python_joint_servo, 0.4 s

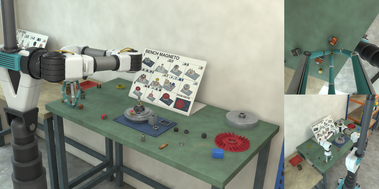R joints 87 26 -91 118 -97 90 104, 352 8 15, 0 0 -100, -98 20 0, 8, tips 0 -10 199, 9 5 199, -9 5 199. Torso joints 316. Base. Camera -921 -1222 791, 79 49 -38, 53 -85 1
arm.servo_j([1.525, 0.460, -1.587, 2.067, -1.692, 1.562, 1.814])
arm.gripper.move(0.008)
arm.move_thumb(0.000, -0.010, 0.199)
arm.move_index(0.009, 0.005, 0.199)
arm.move_middle(-0.009, 0.005, 0.199)
torso.move(0.316)
base.move(0.000, 0.000, 0.000)

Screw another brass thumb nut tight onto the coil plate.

arm.servo_j([1.595, 0.494, -1.561, 2.093, -1.613, 1.584, 1.723])
arm.gripper.move(0.000)
arm.move_thumb(0.000, -0.003, 0.197)
arm.move_index(0.001, 0.000, 0.196)
arm.move_middle(-0.001, 0.001, 0.196)
torso.move(0.314)
